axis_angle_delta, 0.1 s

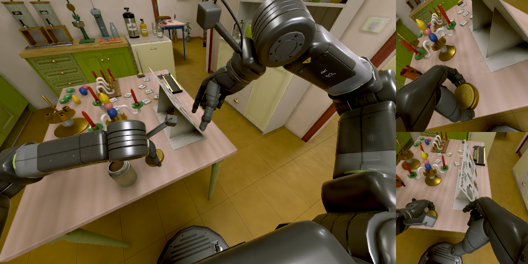R 343 -106 318, -19 48 -86, 97 -6 -25, 60, tips 15 -4 124, 15 98 126, 6 43 74, -9 40 66, -22 39 60. L 381 49 142, -2 -16 -99, -93 -35 7, 60, tips 15 -5 124, 24 -79 125, 6 -79 126, -10 -42 56, -22 -41 51. Base. Camera 83 -25 541, 66 -20 -72, -29 -96 1

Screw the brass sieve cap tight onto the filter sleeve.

right position: 1.6 4.8 -3.4; rotation: 0.30 0.52 -0.80 10.7; gripper: 5.9; thumb: 0.0 0.1 0.0; index: 0.0 0.0 0.0; middle: 0.0 0.0 -0.1; ring: 0.0 0.0 0.0; little: 0.0 0.0 0.0
left position: 0.0 5.5 1.6; rotation: 0.14 0.19 0.97 15.8; gripper: 4.5; thumb: 0.1 -1.1 0.0; index: -0.1 0.4 0.0; middle: 0.0 0.5 -0.1; ring: 0.0 0.1 0.0; little: 0.1 0.0 0.0
base: 0.0 0.0 0.0
